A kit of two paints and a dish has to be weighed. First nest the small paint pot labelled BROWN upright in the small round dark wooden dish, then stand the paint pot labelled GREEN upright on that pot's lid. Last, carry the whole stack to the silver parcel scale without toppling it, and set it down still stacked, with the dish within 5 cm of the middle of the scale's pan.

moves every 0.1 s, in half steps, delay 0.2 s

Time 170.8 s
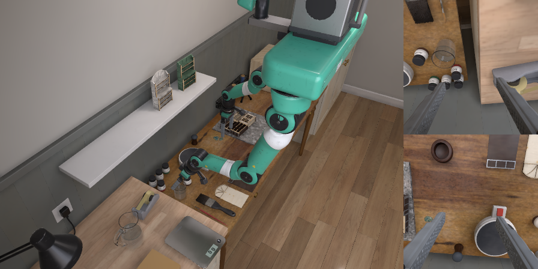C540 R526797605500600500446500416080e560692577 L465796511460588526446500416080e539725464

hold
B502498495
B506492483
B512484466
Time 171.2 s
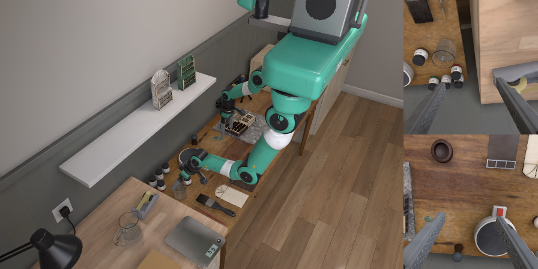C540 R526797605500600500446500416080e560692578 L465796512460588526446500416080e539725464

B517476449
B522471437
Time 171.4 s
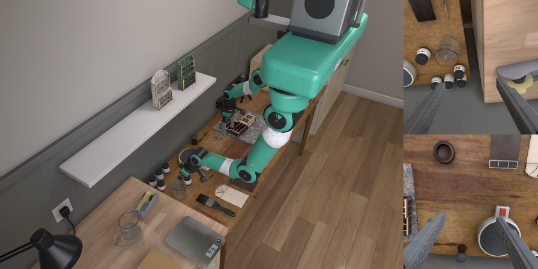C540 R530797610500600500443500418080e563692582 L465796520461588527443500418080e537725470

B524467429
B525466427
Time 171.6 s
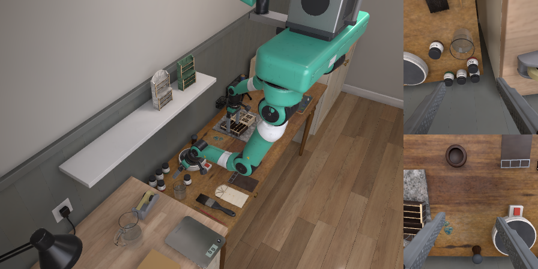C540 R540797622500600500436500423080e570692590 L467796537463588531436500423080e535725481

B523467430
B521470437
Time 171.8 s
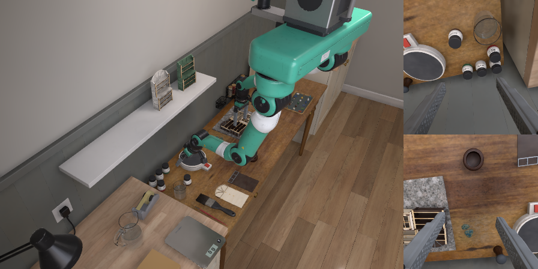C540 R553797634500600500428500430080e579692600 L471796558467588534428500430080e533725495

B517476449
B512484465
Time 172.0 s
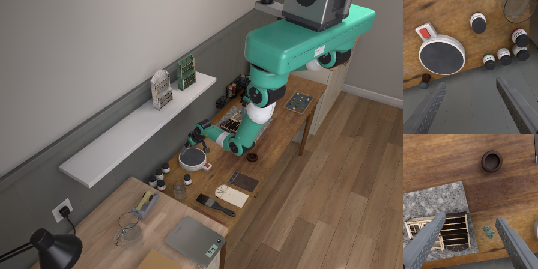C540 R565797644500600500422500437080e589692608 L477796576470588537422500437080e532725507

B506493483
hold
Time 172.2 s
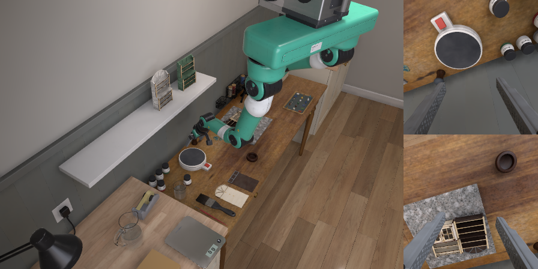C540 R574796650500600500419500442080e595692612 L482796587472588539419500442080e533725515

hold
hold
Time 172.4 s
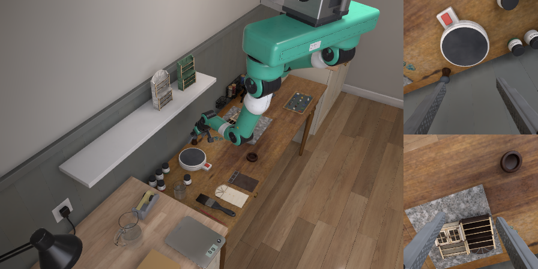C540 R575797651500600500418500443080e596692612 L483796588472588539418500443080e533725516

hold
hold
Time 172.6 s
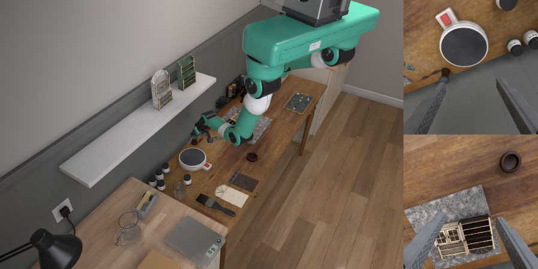C540 R575797650500600500418500443080e595692612 L482796587472588539418500443080e533725515

R494494511503500503500 L496498491501498502469
R486486526509500505500 L493498479503496503500
R470472555517500508500 L487494458507490506500
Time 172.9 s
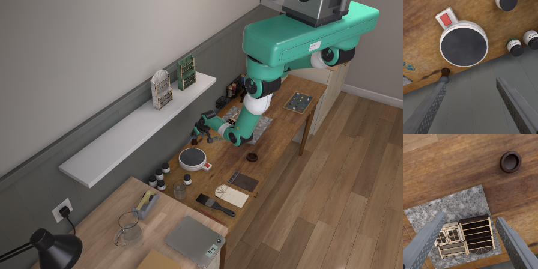C540 R575797650500600500418500443080e595692612 L482796587472588539418500442076e533725515

R458458581523500511500 L482488438512486508500
R447442601529500515500 L479480421514482511500
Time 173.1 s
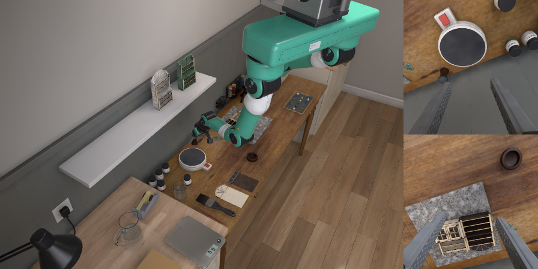C540 R573795654498600504418500443080e595691613 L481795585471587540419500441049e534726513

R444432607533500518500 L480474413517480512500
R440420613537500518500e502508495 L484466408516478515500
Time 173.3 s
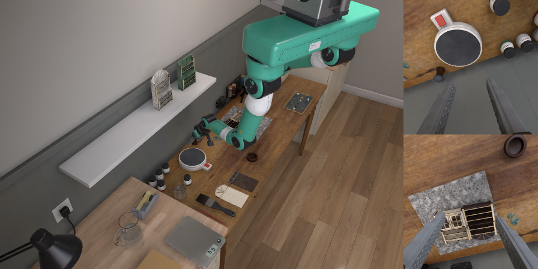C540 R569791661494599511418501443080e595692612 L480794579467585542422500437049e537727508

R440410613538500520500e501506497 L489460404516478517500
R444406607538500520500e502508495 L493454404516478517500
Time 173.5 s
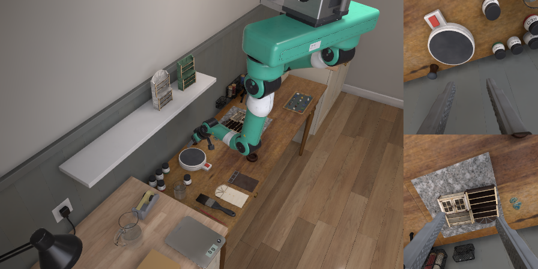C540 R564785670489597520418502443080e595692613 L479792572461581543426500433049e542728501

R448404599535500519500 L498450409516480515500
R459418578529500515500 L500454428512482512500
